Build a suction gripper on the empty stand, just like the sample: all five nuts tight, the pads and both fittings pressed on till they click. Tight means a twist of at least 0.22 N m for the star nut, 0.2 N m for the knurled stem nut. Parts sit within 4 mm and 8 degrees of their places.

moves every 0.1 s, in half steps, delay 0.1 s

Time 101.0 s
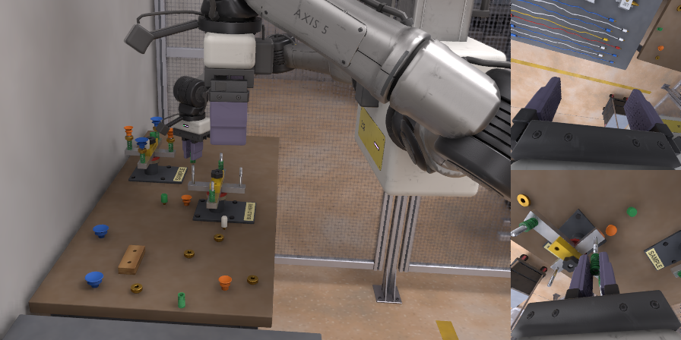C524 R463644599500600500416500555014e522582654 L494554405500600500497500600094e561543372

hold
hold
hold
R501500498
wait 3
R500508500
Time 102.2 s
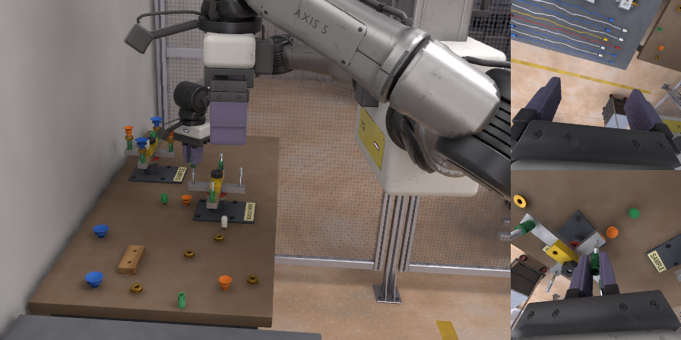C524 R463648599500600500416500555014e521583654 L494554405500600500497500600094e561543372

R502540501
R500540500
R500540500
R500532500
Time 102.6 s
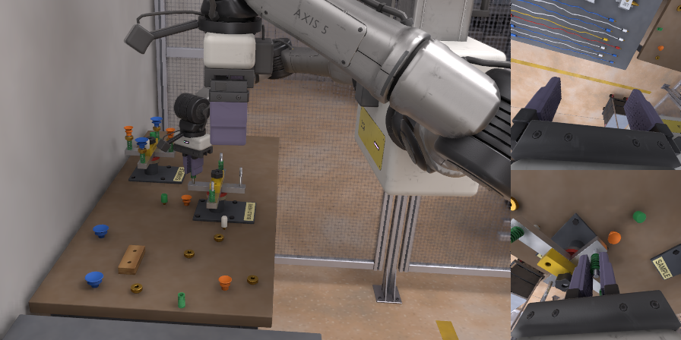C524 R463657599500600500416500555014e521586653 L494554405500600500497500600094e561543372

R501522498
hold
R501502498
R500502500
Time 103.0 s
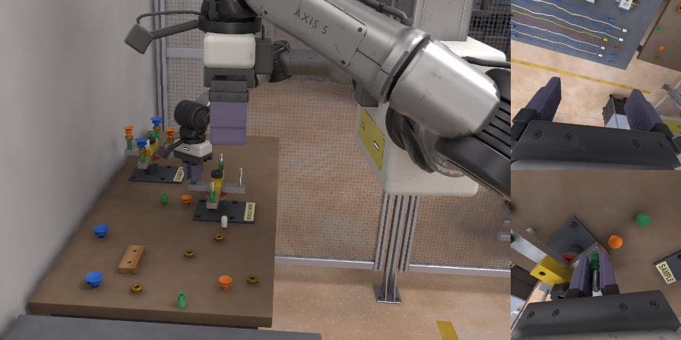C524 R463660599500600500416500555014e520588652 L494554405500600500497500600094e561542372

hold
R500502500500500500510
R501502498500500500509
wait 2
R499496502
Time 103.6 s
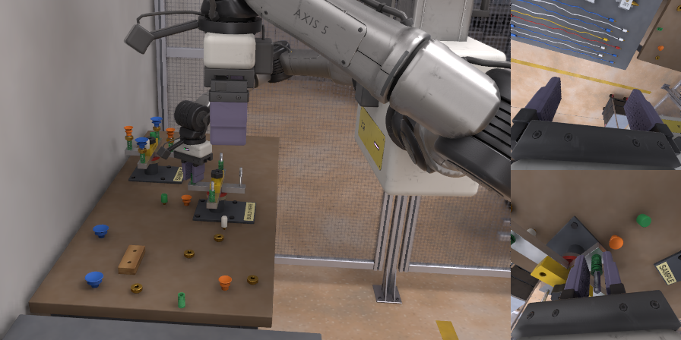C524 R464661599500600500416500555023e520588652 L494554405500600500497500600094e561543372

R499474502
R500450500500498500505
R499438496500488500500
R499440485500474500500
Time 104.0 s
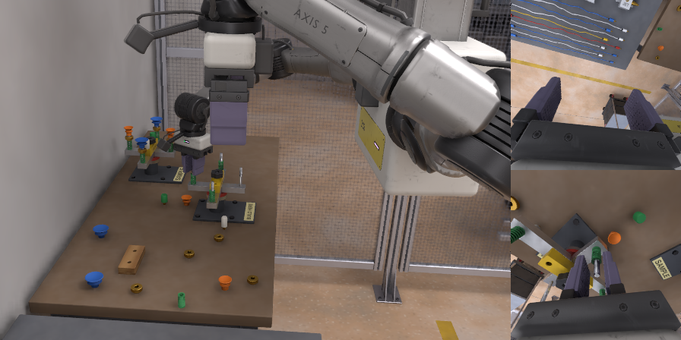C524 R464654599500600500415500553023e521586653 L494554405500600500497500600094e561543372

R501460454500454500500
R503482423500434500500e457490470
R504498398500428500500
R503506387500430500500
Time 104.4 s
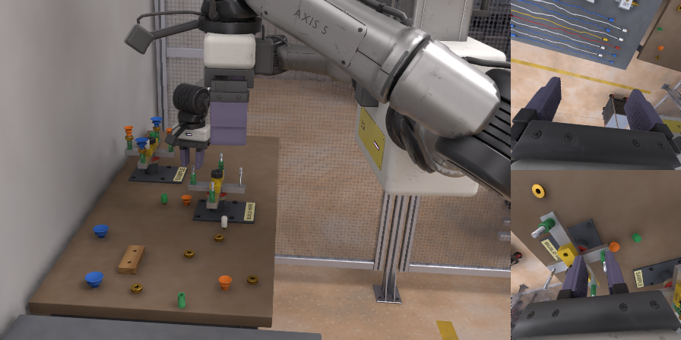C524 R464646587500600500402500517028e516583650 L494554405500600500497500600094e561543372

R504514385500434500500
R506518386500436500500
R505518387500440500500
R503520387500442500500
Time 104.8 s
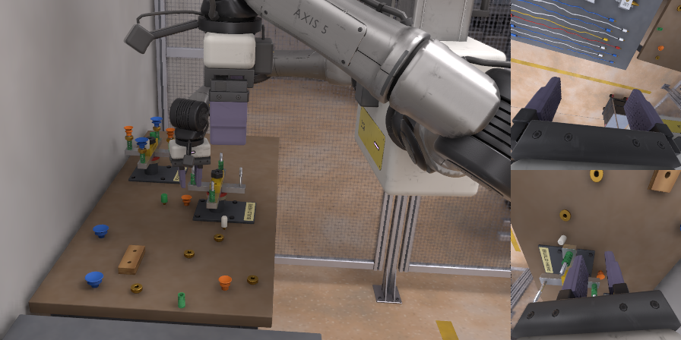C524 R465649562500600500405500468028e502586636 L494554405500600500497500600094e561542372

R503522387498442499500e444512411
R505524387498442499500
R505524387500442500500
R505528387500442500500
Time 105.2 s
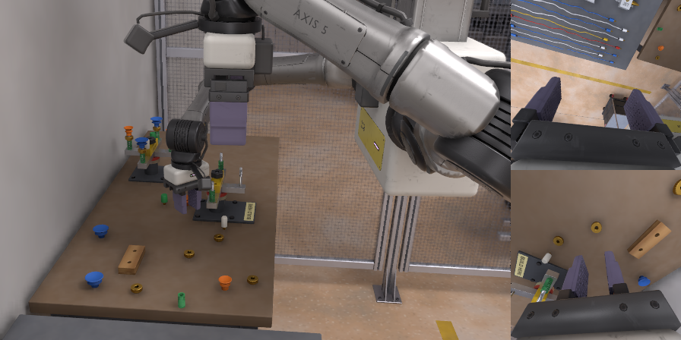C524 R466654538500600500427500431028e490589617 L494554405500600500497500600094e561543372

R505530387499442502500
R505530389497440501500
R503532389498438499500
R504536391500436500500
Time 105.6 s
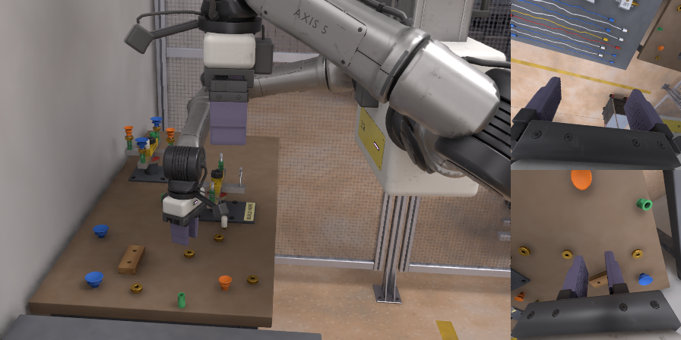C524 R467661514500600500464500407028e484594594 L494554405500600500497500600094e561543372

R504540396499434502500
R504542408499434502500
R503540436500440500500
R500534462500452500500
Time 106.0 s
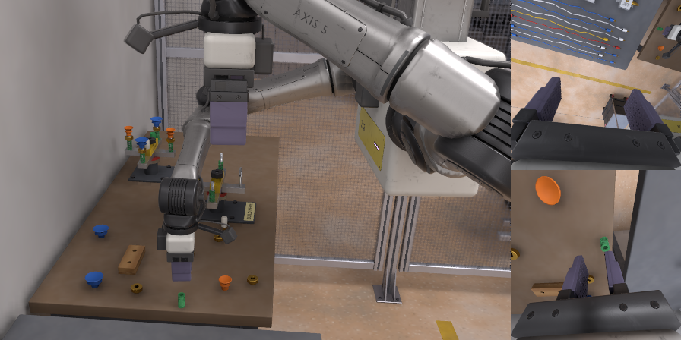C524 R468669493500600500512500401028e483598571 L494554405500600500497500600094e561543372

R499518485499472502500
R499506497
hold
hold
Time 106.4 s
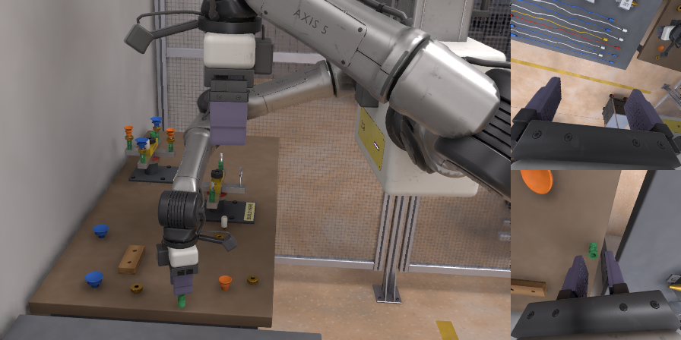C524 R468673490500600500529500404028e484600565 L494554405500600500497500600094e561543372

hold
hold
hold
R499500502
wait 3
R499514502
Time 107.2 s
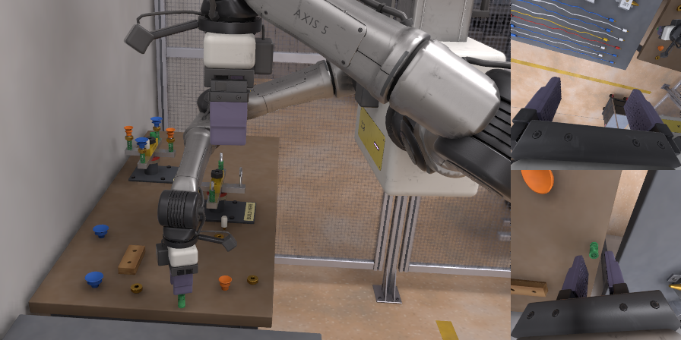C524 R468673490500600500529500404028e484600565 L494554405500600500497500600094e561543372

R498530506
R501536504
R499534502
R500526500
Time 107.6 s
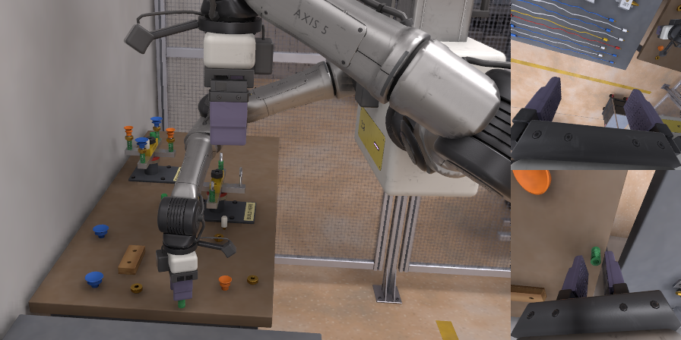C524 R468678491500600500529500404028e485603565 L494554405500600500497500600094e561543372

R499518502500500500472
hold
R500502500
hold
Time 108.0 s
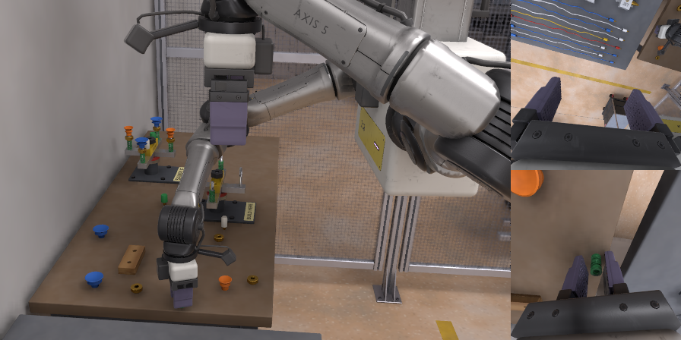C524 R468682491500600500529500404028e486605564 L494554405500600500497500600094e561543372

hold
hold
R499496502
R501476509500498500500
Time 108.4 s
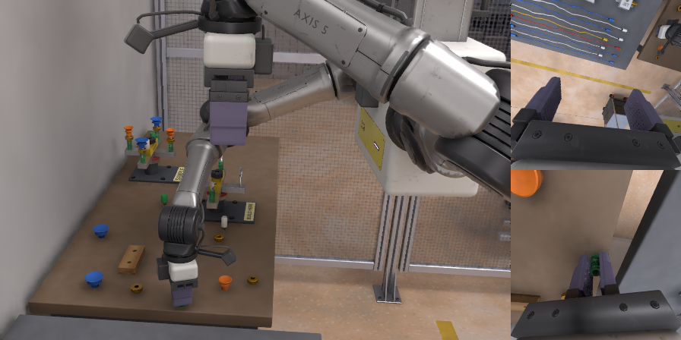C524 R468682491500600500529500404014e486605564 L494554405500600500497500600094e561543372

R505454521500496500500
R513442549500492500500
R520440577501492498500
R524444595501492498500
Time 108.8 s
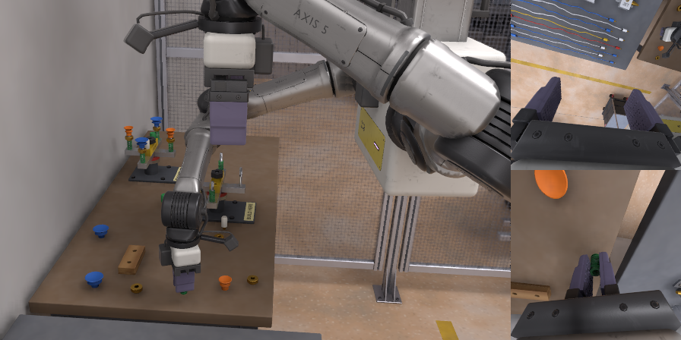C524 R469674496499600500532500405014e484600572 L494554405500600500497500600094e561543372

R527448600501490498500
R528452601501490498500
R530458603501492498500
R529462605501492498500
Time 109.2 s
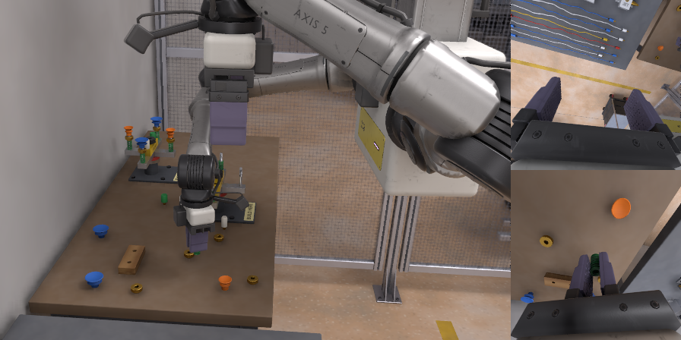C524 R475662516499600500539500408014e483591594 L494554405500600500497500600094e561543372

R530462608501492498500
R530464610500492500500
R530466608500492500500
R530468608501492498500e556462600
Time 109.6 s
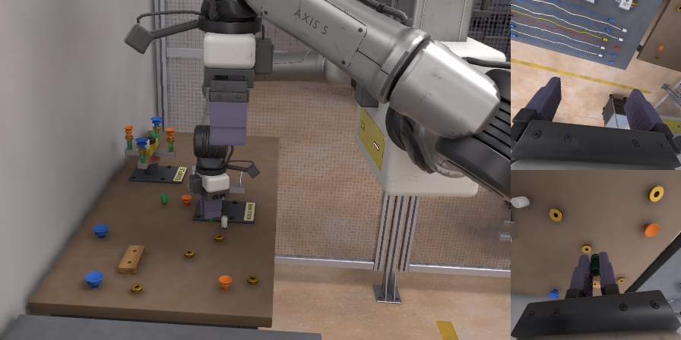C524 R481654539499600499544500410014e490584617 L494554405500600500497500600094e561543372

R530470610501492498500
R528472609503492499500
R530474610503492499500
R530476610500490500500
